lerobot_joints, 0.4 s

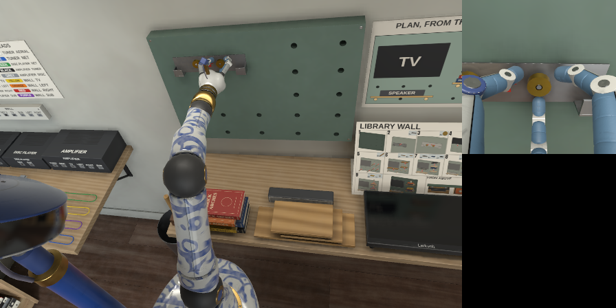R joints 7 17 21 96 -151 27 -93, 748 76 558, 100 0 0, 0 -87 -49, 42, tips 0 -29 147, 25 15 146, -25 14 146. Torso joints 495. Base. Camera -204 -298 1186, 63 28 -73, 22 -96 -18
{"j1.pos": 7.4, "j2.pos": 17.4, "j3.pos": 21.2, "j4.pos": 96.2, "j5.pos": -151.2, "j6.pos": 27.1, "j7.pos": -93.4, "grip.pos": 30, "thumb_x.pos": 0.0, "thumb_y.pos": -29.3, "thumb_z.pos": 147.0, "index_x.pos": 25.4, "index_y.pos": 14.5, "index_z.pos": 146.2, "middle_x.pos": -25.4, "middle_y.pos": 14.3, "middle_z.pos": 146.3, "t1.pos": 495.1, "forward.pos": 0.0, "left.pos": 0.0, "turn_left.pos": 0.0}

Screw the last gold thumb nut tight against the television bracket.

{"j1.pos": 7.3, "j2.pos": 17.4, "j3.pos": 21.2, "j4.pos": 96.2, "j5.pos": -150.9, "j6.pos": 27.3, "j7.pos": -93.6, "grip.pos": 27, "thumb_x.pos": 0.0, "thumb_y.pos": -24.8, "thumb_z.pos": 146.0, "index_x.pos": 22.9, "index_y.pos": 13.5, "index_z.pos": 146.2, "middle_x.pos": -22.9, "middle_y.pos": 13.3, "middle_z.pos": 146.3, "t1.pos": 495.1, "forward.pos": 0.0, "left.pos": 0.0, "turn_left.pos": 0.0}
